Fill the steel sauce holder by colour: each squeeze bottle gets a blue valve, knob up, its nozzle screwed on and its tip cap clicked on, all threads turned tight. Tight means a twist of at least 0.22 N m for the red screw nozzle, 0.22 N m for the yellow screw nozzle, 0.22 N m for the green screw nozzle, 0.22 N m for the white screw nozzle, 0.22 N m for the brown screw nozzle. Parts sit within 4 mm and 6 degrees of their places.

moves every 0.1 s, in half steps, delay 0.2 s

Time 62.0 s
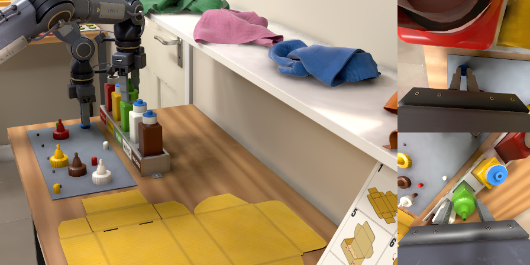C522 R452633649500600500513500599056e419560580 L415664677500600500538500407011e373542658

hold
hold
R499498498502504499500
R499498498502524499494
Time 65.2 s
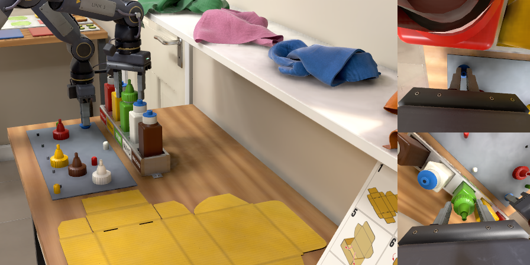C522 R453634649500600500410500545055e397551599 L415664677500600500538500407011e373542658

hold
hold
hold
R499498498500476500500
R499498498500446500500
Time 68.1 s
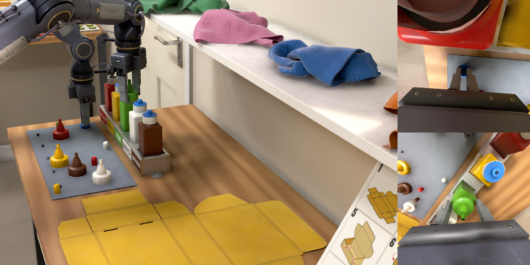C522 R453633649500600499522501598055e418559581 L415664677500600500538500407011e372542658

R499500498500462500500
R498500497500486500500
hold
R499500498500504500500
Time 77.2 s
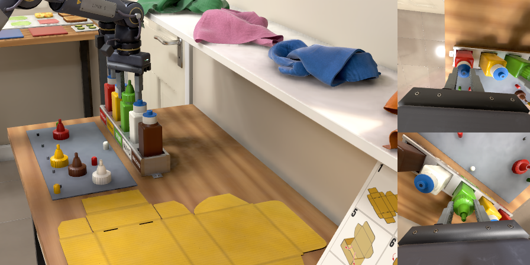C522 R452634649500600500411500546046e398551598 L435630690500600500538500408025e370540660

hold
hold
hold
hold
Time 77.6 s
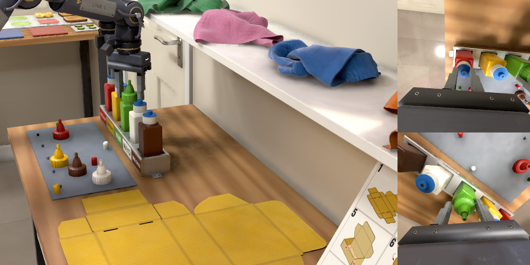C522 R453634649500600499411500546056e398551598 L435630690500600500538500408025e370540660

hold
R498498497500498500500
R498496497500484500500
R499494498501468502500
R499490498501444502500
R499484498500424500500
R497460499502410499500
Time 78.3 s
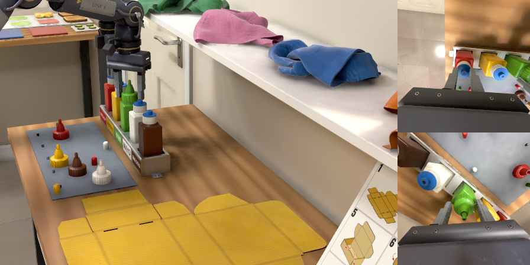C522 R453633649499600500405500532056e399551597 L435630690500600500538500408025e370540660

R497436495500408500504 L498496497
R493412476500416500500 L498480497
R485404452500424500500 L496468491500500500534
R477414424500428500500 L486478461500496500500
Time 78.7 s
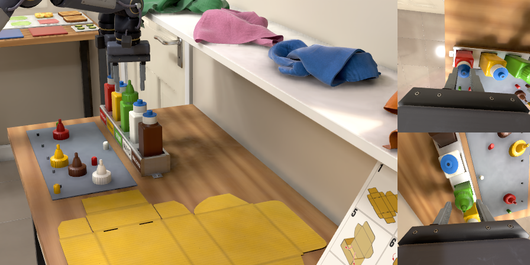C522 R452621648500600500407500462056e399546591 L435629690500600500538500408025e369539660

R470436402500428500500 L475502428500492500500
R468460389500426500500 L467520406500488500500
R466476383498426501500 L465530395500486500500
R467496380498426501500 L463534392500486500500
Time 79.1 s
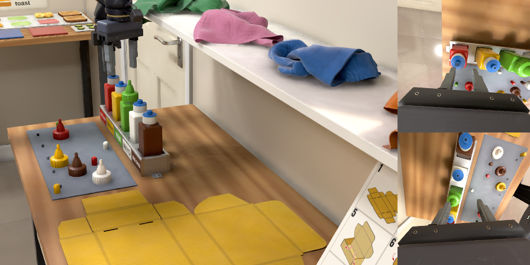C522 R448608632501600500435501424060e394531572 L432627680500600500542500409051e365534654

R465510381498426501500 L463534392500486500500
R466528386498426501500 L463534392500486500500
R467540394498428501500 L463534392500486500500e493492440
R471550404498432501500 L463534392500486500500e495496436
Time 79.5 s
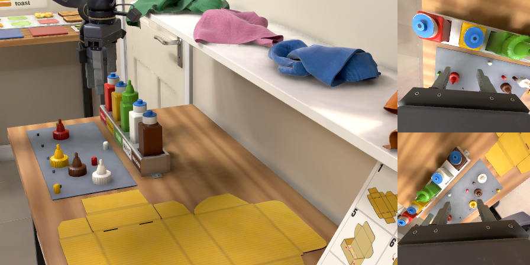C522 R441608607501600500483500401060e389523551 L425635657500600500551500414059e362530643

R475552420500440500500 L462534395500488500500e493500437
R482542442500456500500 L462534395497488499500e494504438
R487528463498472501500 L462534395497486499500e493506437
R493512483498486501500 L467528406500488500500e494508441
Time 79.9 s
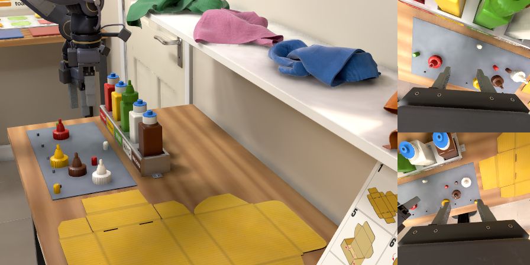C522 R435619588500600500529500404060e386522539 L417643635500600501559501420059e360530629

R497504495 L470526417500490500500e494510446
L477518441500492500500
L484512458
L491506480497498499500
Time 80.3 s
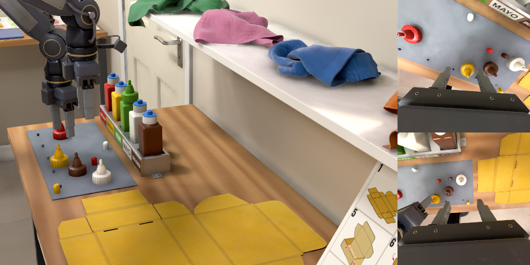C522 R434621585500600500538500408060e386522538 L410649615500600501567500425059e358531617

L495502493
hold
L498498501500500500500
hold
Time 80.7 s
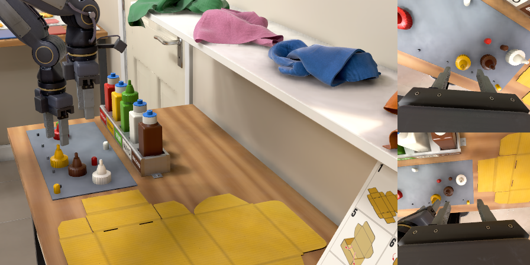C522 R435621585500600499538500408060e386522539 L409650612500600500567500426059e358532616

hold
R497498502
L498500504
hold
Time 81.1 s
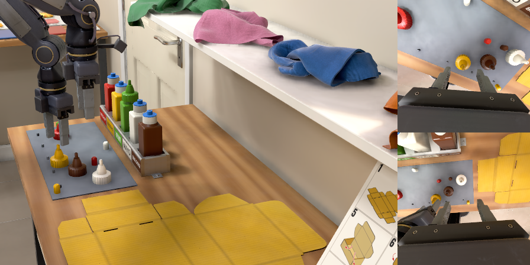C522 R434621585500600500538500407060e386522539 L410650612500600500567500426059e358532616

hold
hold
L497514499
L498534501
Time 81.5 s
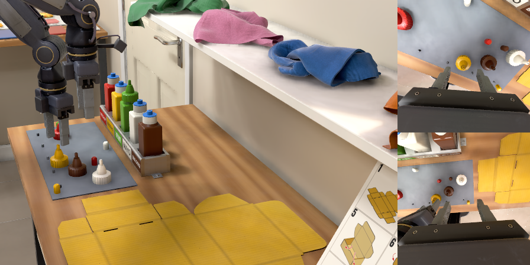C522 R434621585500600500538500407060e386522539 L410650612500600500567500426059e359532616

L497554502
L497562502
L496556501
L498540501500500500460
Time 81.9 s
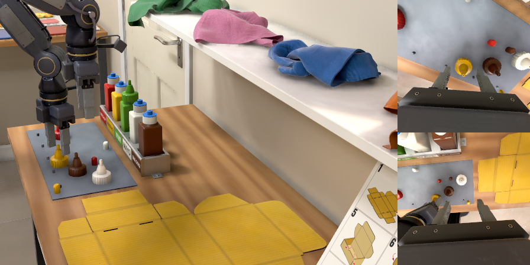C522 R434621585500600500538500407060e386522539 L409662612500600500567500426059e365537615

L498520501500500500460
L498506501502500499460
hold
hold
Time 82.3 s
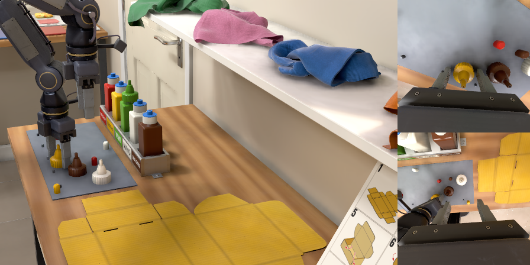C522 R434621585500600500538500407060e386522539 L409666612500600500567500426059e368540614

L498498501500500500460
L498498501500500500490
L497498499500500500490
L497498499499500498490
hold
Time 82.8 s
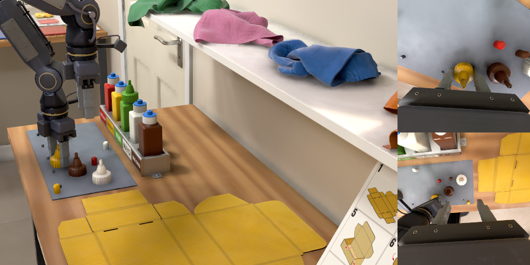C522 R434621585500600500538500407060e386522539 L409666612500600501567501426043e368540613

hold
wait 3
L498496501
L498478501
L499456503500496500500
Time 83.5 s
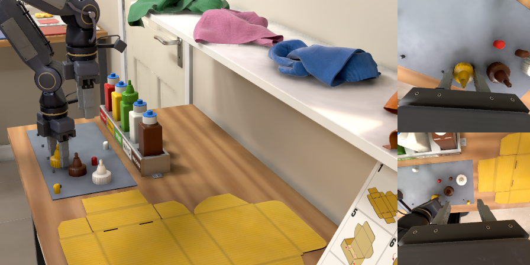C522 R434621585500600500538500407060e386522539 L409666612500600500567500426043e368540614

R497498502 L502428511500488500500
R495502503 L508408526500480500500
R491516511500494500500 L524410556500464500500
R484536518500486500500 L536426585501450502500
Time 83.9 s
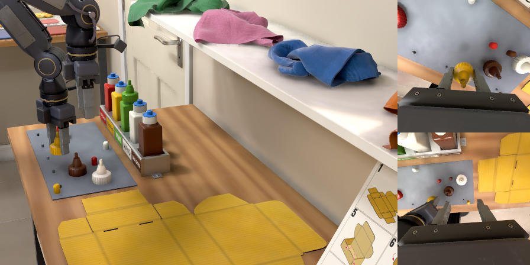C522 R434621585500600500538500407060e386522539 L411652615501600500573500432043e360533616

R474564532500476500500 L544436601498442501500
R466584542500470500500 L545440602500440500500
R462592548500468500500 L548438605500438500500
R463586545502470499500 L548442603500440500500
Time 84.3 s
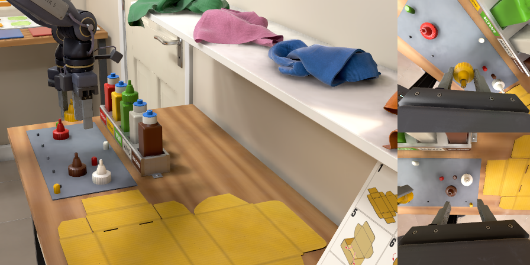C522 R429636593499600499555500416060e392525545 L421636637500600500596500471043e359530624

R470568535502476499500 L555448603502438499500
R480544523502484499500 L560460599502438499500
R488522511500490500500 L567472592502440499500
R495506503 L564486580500450500500
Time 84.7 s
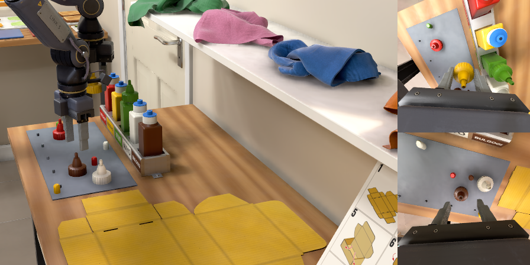C522 R424650599500600500567500426060e399530556 L433626658500600500599500517043e366533630

L551494557500462500500
R499498498 L536498538501474497500
L517498518501488497500
hold
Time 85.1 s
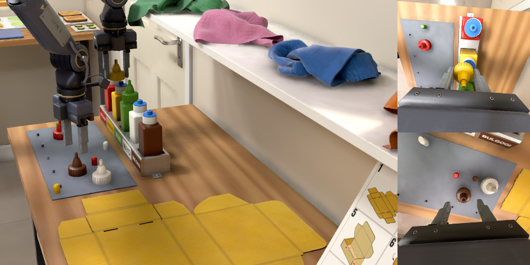C522 R424650599500600500568500426060e399530556 L443625669500600500591500541043e376542636

hold
hold
hold
hold
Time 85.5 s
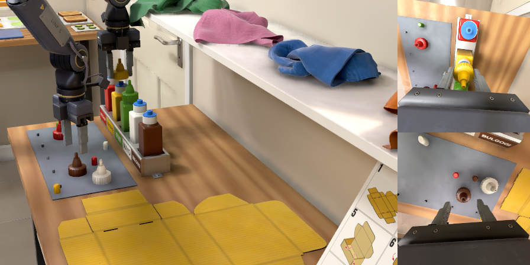C522 R424650599500600500568500426060e399530556 L444625670500600500591500541043e376543636

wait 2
R497516499 L500508500500478500500
R498536501 L500518500500452500500e518520483
R498554501 L500520500501428502500
R498564501502502499500 L499516498500412500500
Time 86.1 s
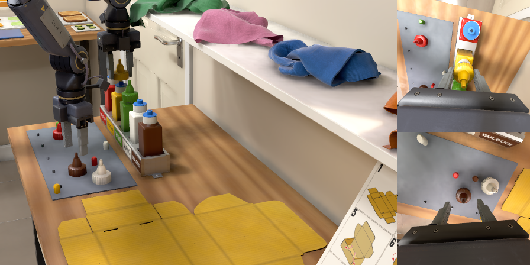C522 R423653599500600499568500426060e401532559 L444626670500600500583500555043e377544635

R497556499 L497510499500424500500
R497538499502500499460 L496508501500450500500
R498520501500500500460 L497506499500494500500
R500506500500500500460 L499508498500540500500
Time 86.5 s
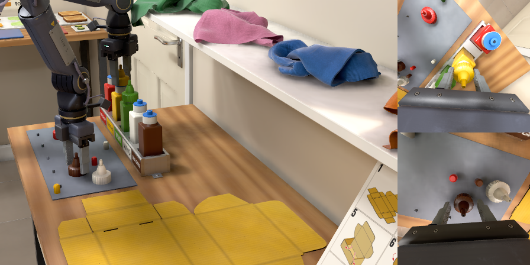C522 R423666599500600500567500426060e406538566 L444630670499600500544500590043e380547631

L498510501500582500500
R497498499500500500460 L498512501500606500500
R498498501500500500490 L498512501499620498500e496492529
R498498501500500500490 L497506499499620498500
